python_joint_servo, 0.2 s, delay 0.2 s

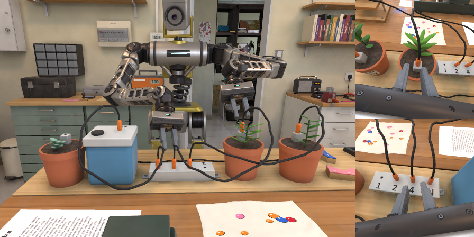R joints 49 16 -60 83 15 -64 38, 613 -40 929, 73 13 -68, 30 -94 14, 25. L joints 71 49 -79 110 33 -70 59, 567 198 1022, 74 2 -67, -9 -99 -13, 25. Torso joints 469. Base. Camera 1290 -36 1206, -96 3 -26, 3 100 1
right.servo_j([0.861, 0.275, -1.043, 1.442, 0.260, -1.122, 0.655])
right.gripper.move(0.025)
left.servo_j([1.246, 0.850, -1.376, 1.919, 0.584, -1.228, 1.029])
left.gripper.move(0.025)
torso.move(0.469)
base.move(0.000, 0.000, 0.000)

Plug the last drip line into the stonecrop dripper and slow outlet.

right.servo_j([0.897, 0.384, -1.146, 1.651, 0.238, -1.301, 0.503])
left.servo_j([1.329, 0.891, -1.483, 1.978, 0.577, -1.308, 0.815])
torso.move(0.468)
